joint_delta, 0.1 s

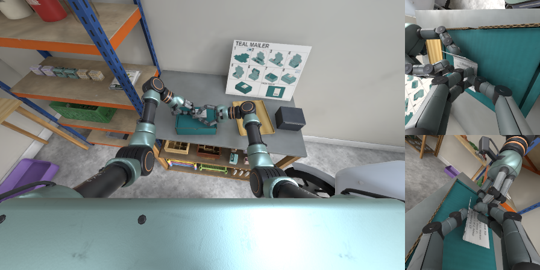R joints 21 -4 71 66 -81 -38, 569 10 104, 15 93 -35, 75 12 65, 16, tips 0 -17 145, 12 16 146, -12 16 146. L joints 34 -3 66 37 -95 -81, 599 58 90, 3 -64 -77, -3 77 -64, 0, tips 0 0 143, 12 -5 146, -12 -5 147. Torso joints 703. Base. Head 0 60. Camera 121 0 687, 50 0 -87, 0 -100 0

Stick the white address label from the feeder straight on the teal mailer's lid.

R500500499500500500501t500500500i500501500m500500500 L495492493492511495500t500500500i500504498m500505498 B500500500
